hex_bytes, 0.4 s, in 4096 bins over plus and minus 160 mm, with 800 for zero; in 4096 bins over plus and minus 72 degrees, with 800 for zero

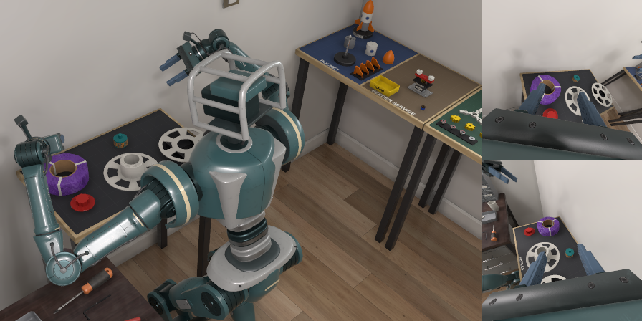R -162 1071 1634, -80 55 -24, -42 -23 88, 60. L -467 1091 1275, -6 51 86, 95 -23 20, 63. Base. Camera 1393, 5 66 75, 100 -8 0

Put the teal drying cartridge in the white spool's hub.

73B855A5579D7568E7BC973F7A1AD68D774678A8EC800800800
